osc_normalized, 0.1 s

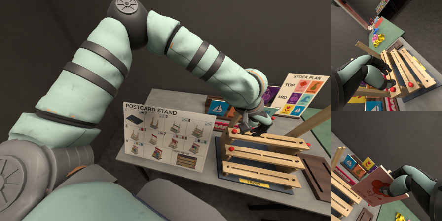R 447 -330 475, 16 5 -99, 95 25 17, 3, tips 13 31 105, 21 46 106, 6 47 106. L 405 -108 281, 1 1 -100, -43 90 0, 22, tips 13 -22 105, 20 -56 105, 5 -57 105. Base. Head 28 44. Camera 103 37 622, 58 34 -74, 47 -88 -4

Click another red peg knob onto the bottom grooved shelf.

[0.003, -0.003, 0.050, 0.000, 0.000, 0.000, 1.00, 0.000, 0.000, 0.000, 0.000, 0.000, 0.000, 0.000, 0.000, 0.000, 0.002, 0.001, 0.045, 0.000, 0.000, 0.000, 0.46, 0.000, 0.000, 0.000, 0.000, 0.000, 0.000, 0.000, 0.000, 0.000, 0.000, 0.000, 0.000, 0.000, 0.000]
